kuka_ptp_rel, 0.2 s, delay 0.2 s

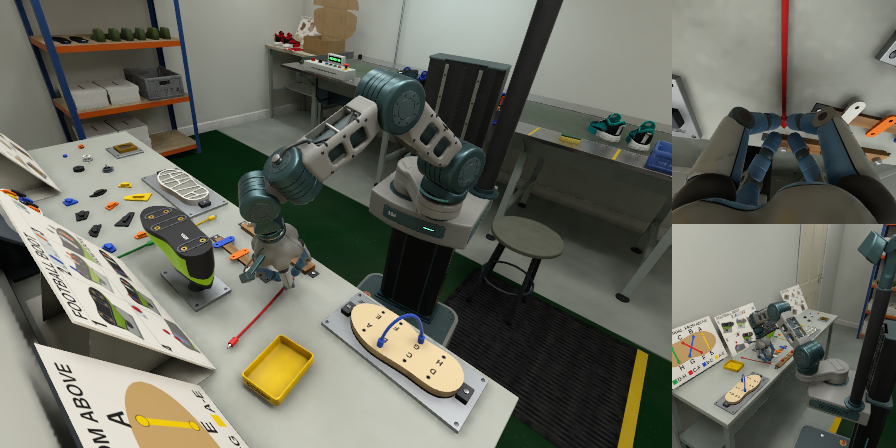R joints -39 63 46 84 23 65 84, 520 -116 43, -32 -5 -94, -57 -79 23, 20, tips 0 -19 157, 18 0 157, 0 20 157, -18 0 157. Torso joints 576. Base. Camera 982 288 609, -70 -43 -57, -56 82 7

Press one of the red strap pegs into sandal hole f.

PTP_REL {A1 0.06, A2 -0.03, A3 0.99, A4 -0.19, A5 -0.54, A6 -0.75, A7 0.58}
GRIP(9.4)
SET_thumb({thumb_x 0.0, thumb_y 0.1, thumb_z -0.2})
SET_index({index_x 0.7, index_y 0.0, index_z -0.1})
SET_middle({middle_x 0.0, middle_y 0.5, middle_z -0.3})
SET_ring({ring_x -0.6, ring_y 0.0, ring_z -0.1})
